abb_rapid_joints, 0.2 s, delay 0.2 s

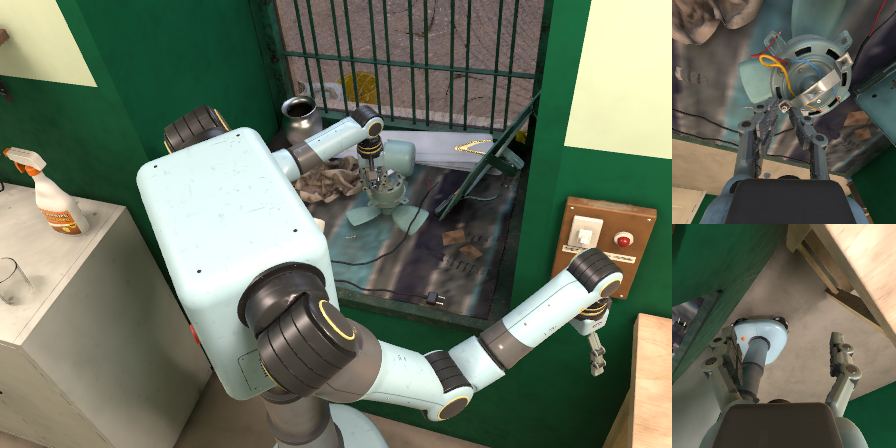R joints 30 0 86 0 -115 0, 516 -241 248, 0 0 -100, 0 -100 0, 104. L joints 15 29 77 28 -92 58, 443 458 132, 1 0 -100, 90 -44 1, 16. Torso joints 553. Camera -49 -677 1342, 21 65 -73, 90 -43 -12
T_ROB_R: MoveAbsJ [29.7,0.0,86.1,0.0,-115.2,0.0], vmax, fine, tool0;
T_ROB_R: g_MoveTo 104.0;
T_ROB_L: MoveAbsJ [15.0,29.1,76.9,28.3,-92.3,57.5], vmax, fine, tool0;
T_ROB_L: g_MoveTo 15.7;
Set_torso [552.5];

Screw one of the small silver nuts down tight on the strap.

T_ROB_L: MoveAbsJ [15.0,29.2,76.7,28.2,-92.3,53.9], vmax, fine, tool0;
T_ROB_L: g_MoveTo 7.7;
